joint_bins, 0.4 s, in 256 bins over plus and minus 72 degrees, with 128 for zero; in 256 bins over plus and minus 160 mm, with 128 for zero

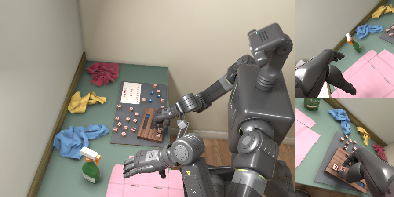R joints 31 7 -53 126 -6 -114 51, 372 -7 70, 0 0 -100, 100 0 0, 5, tips 15 32 124, 16 59 126, 6 45 63, -10 43 55, -22 42 51. L joints 36 68 6 132 73 -103 38, 376 349 276, 0 0 -100, -100 0 0, 96, tips 15 12 123, 21 -106 124, 4 -106 125, -13 -107 122, -28 -104 102. Torso joints 239. Base. Camera 337 762 1014, 10 -71 -70, -97 -22 8

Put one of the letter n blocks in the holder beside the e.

126 128 130 126 129 129 129 0 128 128 128 128 128 128 128 128 128 128 128 128 128 128 128 128 128 128 128 128 128 128 255 128 128 128 128 128 128 128 128 128 128 128 128 128 128 128 128 128 128 128
